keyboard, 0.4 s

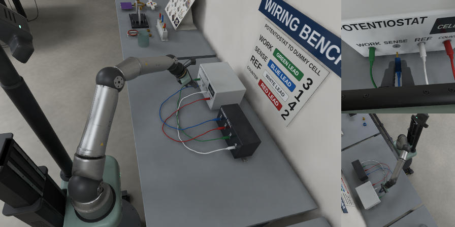R 184 737 884, 67 73 16, 22 0 -97, 11. Base. Camera 796, 5 74 67, 100 -7 0

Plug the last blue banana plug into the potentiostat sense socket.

> d7 r1 w1 l2 x11
